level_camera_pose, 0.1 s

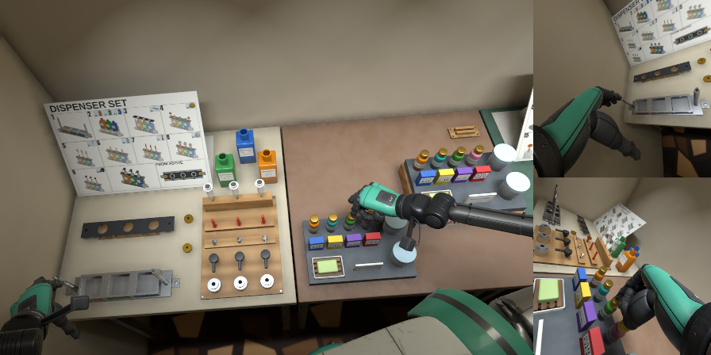R 174 936 423, -33 94 10, -77 -32 55, 0, tips 21 44 80, 17 48 125, 6 43 74, -10 40 66, -22 39 60. L -465 815 170, 0 100 1, 55 1 -83, 96, tips 15 12 123, 21 -106 124, 4 -106 125, -13 -107 122, -28 -104 102. Base. Camera 1056, -5 87 50, 100 6 0
R544734356467594510423468555000t500500500i500500500m500500500r500500500l500500500 L384704293500600501555501417096t500500500i500500500m500500500r500500500l500500500 B500500500

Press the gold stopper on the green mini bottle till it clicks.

Rm500500501r500500501l500500501
